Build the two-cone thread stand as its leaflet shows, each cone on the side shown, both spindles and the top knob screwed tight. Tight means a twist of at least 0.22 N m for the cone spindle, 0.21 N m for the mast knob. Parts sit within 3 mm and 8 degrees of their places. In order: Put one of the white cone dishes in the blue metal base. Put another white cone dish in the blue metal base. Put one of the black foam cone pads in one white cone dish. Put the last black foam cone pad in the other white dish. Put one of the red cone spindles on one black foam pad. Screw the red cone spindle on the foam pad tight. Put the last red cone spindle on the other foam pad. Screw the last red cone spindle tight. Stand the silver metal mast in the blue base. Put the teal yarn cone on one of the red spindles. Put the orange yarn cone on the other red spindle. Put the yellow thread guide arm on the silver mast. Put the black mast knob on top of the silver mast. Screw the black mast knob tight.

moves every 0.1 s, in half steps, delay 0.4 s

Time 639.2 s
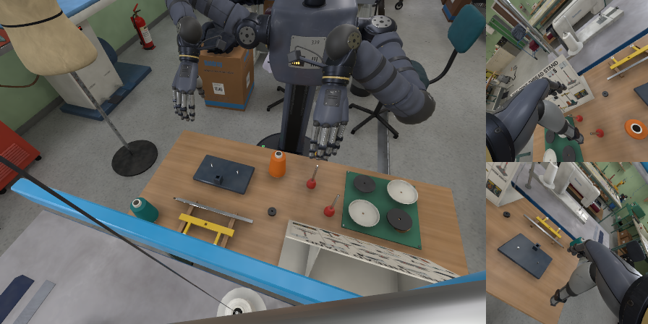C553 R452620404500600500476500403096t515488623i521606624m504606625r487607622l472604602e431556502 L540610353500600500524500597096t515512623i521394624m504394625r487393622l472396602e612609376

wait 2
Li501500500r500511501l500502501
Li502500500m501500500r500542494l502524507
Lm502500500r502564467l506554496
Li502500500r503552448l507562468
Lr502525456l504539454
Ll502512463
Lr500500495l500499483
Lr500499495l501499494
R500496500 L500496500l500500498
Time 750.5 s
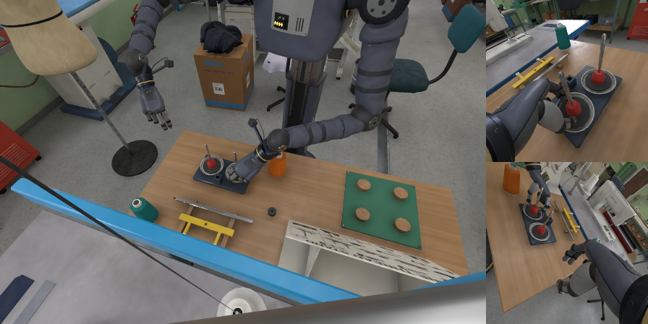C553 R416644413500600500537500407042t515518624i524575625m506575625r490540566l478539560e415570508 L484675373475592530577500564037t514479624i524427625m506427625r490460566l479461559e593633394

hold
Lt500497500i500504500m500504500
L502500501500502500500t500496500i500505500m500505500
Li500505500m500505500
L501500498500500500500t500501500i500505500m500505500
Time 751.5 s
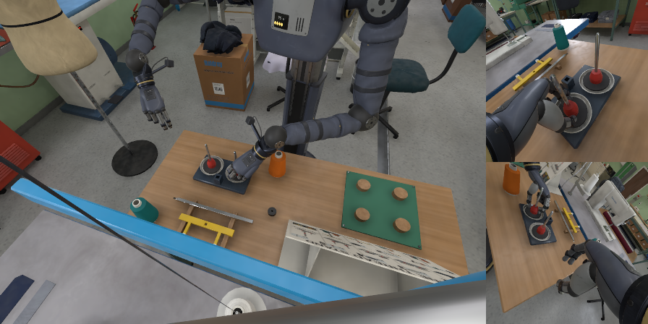C553 R416644413500600500537500407042t515518624i524575625m506575625r490540566l478539560e415570508 L483675374477593528578500563030t515477624i524432626m506433626r490460566l479461559e592634395

Lr500500497l501500497
L500500500500506500500t502477494i499513497m499511496r500500497
L500500500500514500500l501499498
L500500500500524500500i498513496r500500497l500500498
L500500500501532498500t502476493i498514496r500500497l500500498
L497500501501534498500t501473491i498516495m500512495l500500498
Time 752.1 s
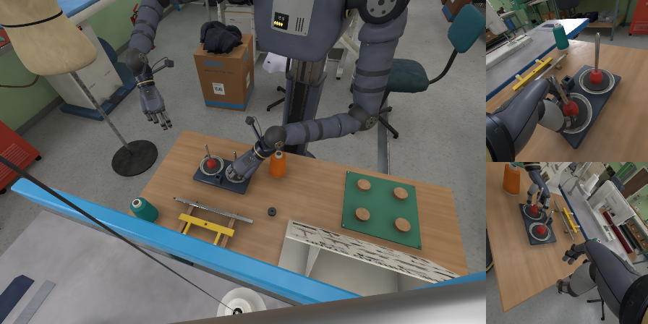C553 R416644413500600500537500407042t515518624i524575625m506575625r490540566l478539560e415570508 L483675374477593528578500563026t515475624i524433626m506435625r490460563l479461557e591634395

L499500502500532500500t500470489i498517494m500513494r500499497l500499498
L500500500502532501500t500468488i498518494m500514494l500499498
L500498500502532501500l500499498
L499498502501530498500r499499499
L499498502501530498500
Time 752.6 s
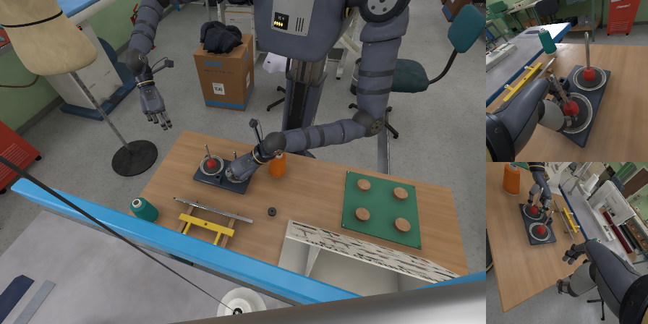C553 R416644412500600500537500407042t515518624i524575625m506575625r490540566l478539560e415570508 L483675373484593532590500544026t517475625i524433626m505436625r490460559l479460554e591630384

L499498502500530500500
L501498503500528500500t499469488r500499499l500499499
L501498503501526498500
L501498503501526498500
L501498503501526498500t497469488m500513495
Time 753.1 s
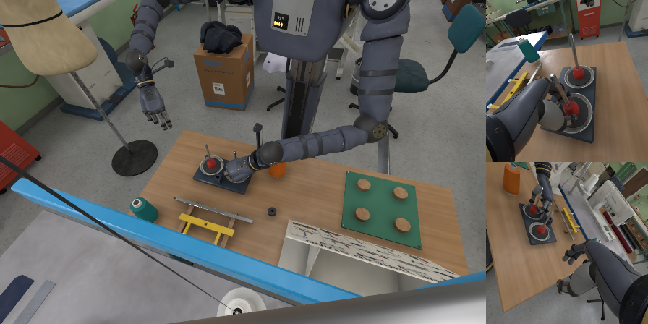C553 R416644412500600500537500407042t515518624i524575625m506575625r490540566l478539560e415570508 L483675373494593535599500517026t517475625i525434626m505436625r490458557l478459551e588626374

L501498503501526498500
L501498503501524498500
L501498503501522498500
L503498503501514498500t495468487m501512495r500499500
hold
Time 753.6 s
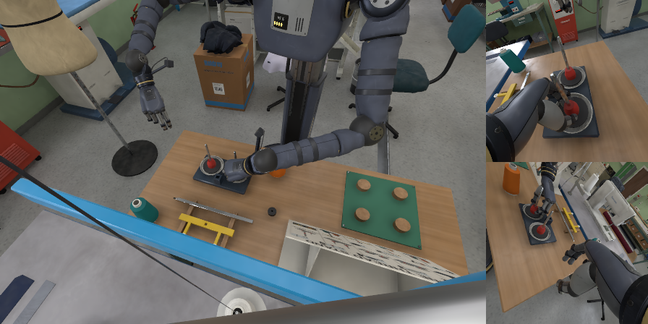C553 R416644412500600500537500407042t515518624i524575625m506575625r490540566l478539560e415570508 L482675373502593536600501493025t518475625i525433626m505436624r490458556l478458551e582623369

hold
hold
Lt494469488
hold
hold
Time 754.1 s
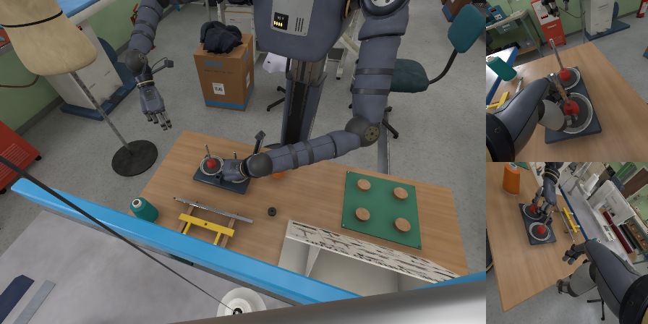C553 R416644412500600500537500407042t515518624i524575625m506575625r490540566l478539560e415570508 L482675373506593535598501480025t518475625i525433626m505436624r490457556l478458551e579621368

Lt496484495i498509497m501506498
Lt501500500i500501500m500501500
Lt500502500i500499500m500499500
Lt500503500i500498500m500497500
Lt500503500i500497500m500496500
Lt499507500i500493500m500492500r500501502l500501501
L500500500t498505499i499493499m501490500r500500504l501503503
Lt498503499i499497499m501493500r500501505l500501504
Lt498500500i499500500m501498501r500503505l500501503
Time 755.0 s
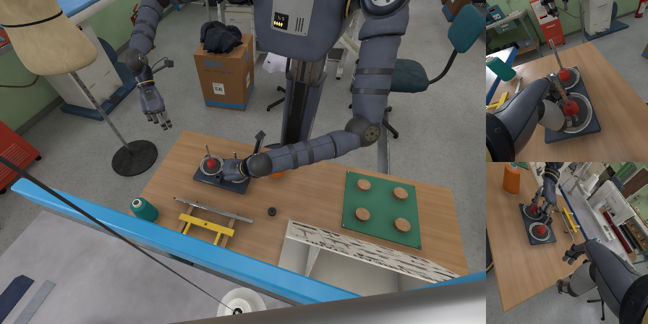C553 R416644412500600500537500407042t515518624i524575625m506575625r490540566l478539560e415570508 L483675374507593535598501479031t518477625i525430626m505433625r490457556l478458551e578621367

Lt499499500r500503504l501501506
L500500500500496500500m501501500r500502503
L502500501500482500500t499499500r500500502
L504500500500466500500r500500502
L504500500500452500500
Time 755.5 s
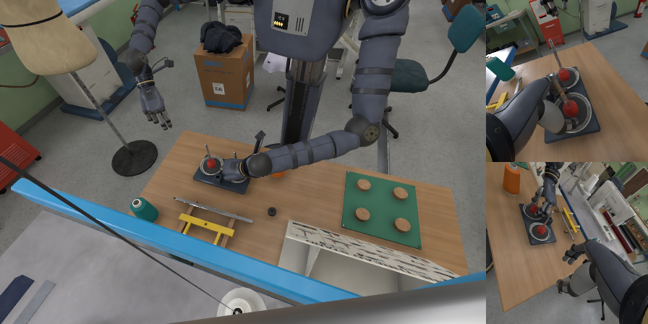C553 R416644413500600500537500407042t515518624i524575625m506575625r490540566l478539560e415570508 L483675374508593535598500479043t516483624i524425625m506424625r490459562l478460555e578621367

L506500502500446500500
L505500504500452500500r500499501
L502500501500464500500t500496500i500505500m500504500
L498498499500480500500i500506500m500505500
L496498500t500496500i500506500
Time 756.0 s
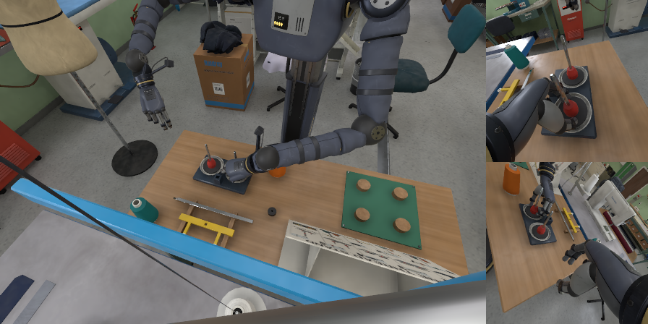C553 R416644413500600500537500407042t515518624i524575625m506575625r490540566l478539560e415570508 L483675374497593536600500508042t515481624i524425626m506425625r490460565l479461559e585623371

Lt500496500i500506500m500505500
Lt500501500i500506500m500505500
Li500506500m500505500
Li500501499m500505500
Lt501494499i499505498m500502499
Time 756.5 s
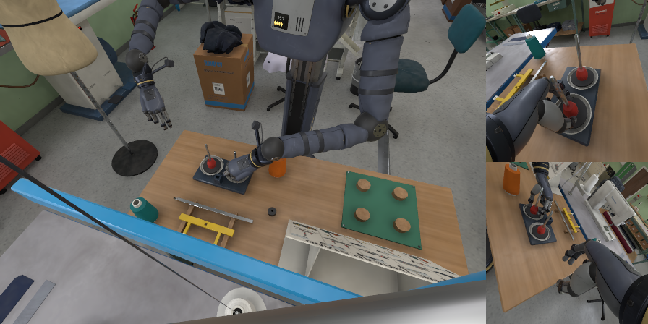C553 R416644413500600500537500407042t515518624i524575625m506575625r490540566l478539560e415570508 L482675374489593535595500530033t515478624i524431626m506430625r490460566l479461559e590627377

Lt502481496i498510497m499507497r500500498l500499498
Lt502475494i498513497m499509496r500500497l500500497
Lt502477494i498513496l501500497
L501500498500506500500t502477494i498514496m500510496r500500497l501500497
L501500498500514500500r500500497
L498500499498522499500l500500498
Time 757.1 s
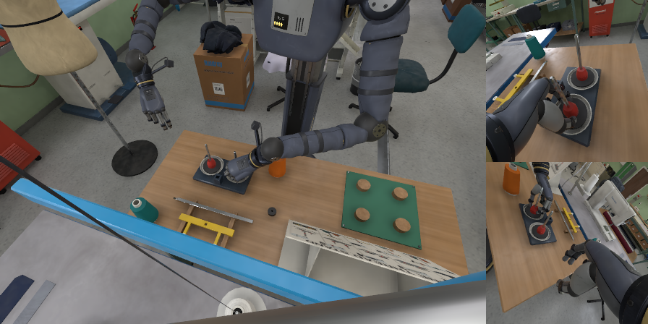C553 R416644413500600500537500407042t515518624i524575625m506575625r490540566l478539560e415570508 L482675374489593535595500530028t515478624i524435625m506434625r490460566l479461559e589627377

L498500499500526500500t501474492i498516495m500511496r500500497l500500498
L500500500500528500500t500471490i498517494m500512495l500500498
L500500500500528500500t499467488i498519493m500512495r500499497l500499498
L499500502500528500500
L499500502500528500500t496468488l500499499
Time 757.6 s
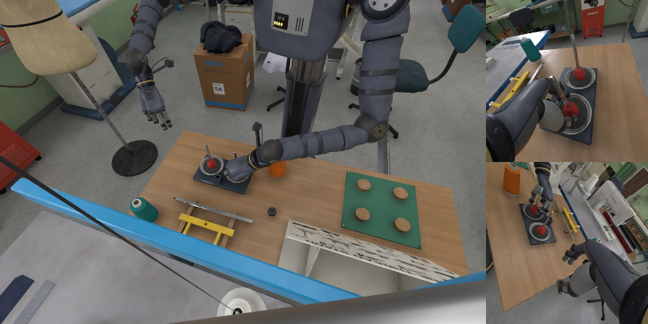C553 R416644413500600500537500407042t515518624i524575625m506575625r490540566l478539560e415570508 L482675374493593535598500520027t517477624i523435626m506436624r490460561l479461555e588626374

L501498503501526498500t494467488r499499498l500499499
L500498504501524498500
L500500504500522500500t490468488m500510496l500499499
L502500505500520500500
L503500503501514498500t489467487i497518494r500498499
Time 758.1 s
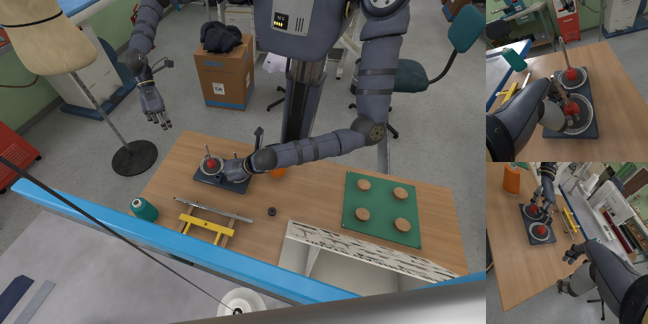C553 R416644412500600500537500407042t515518624i524575625m506575625r490540566l478539560e415570508 L482675373501593536600501496026t522477625i524435625m506438624r490459558l479460552e583622369

hold
Lt488468487i498518494
hold
Lt487468488
hold
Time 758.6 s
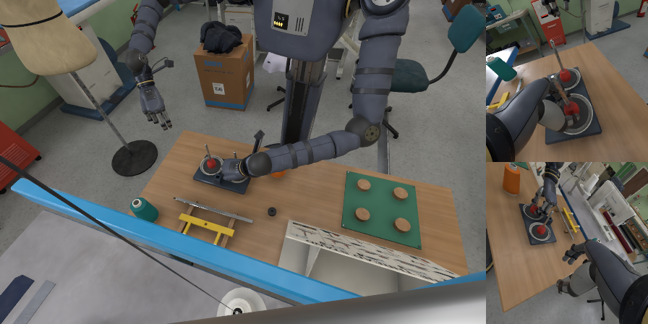C553 R416644412500600500537500407042t515518624i524575625m506575625r490540566l478539560e415570508 L482675374507593535598500480025t522476624i524435625m505437624r490458556l478459551e578620367

hold
Lt495484496i498509498m500506498
L502502501500502500500t501500500i500499500m500501500
Lt500501500i500498500m500499500
Lt500502500i500497500m500497500
Lt499503500i500497500m500496500
Lt498507500i500492500m500491501r500501502l500501501
